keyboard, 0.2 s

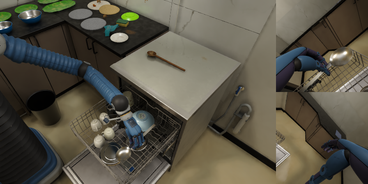R -443 514 236, 0 100 0, 72 0 -70, 116, tips 15 -27 139, 23 111 142, 6 111 142, -11 112 137. L -22 916 481, 4 97 -23, -67 20 71, 12, tips 15 -28 144, 23 -55 142, 6 -54 142, -10 -53 138. Camera 1439, 0 73 68, 100 -1 0

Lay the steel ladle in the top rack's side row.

L> d1 f48 s1 e3 x12
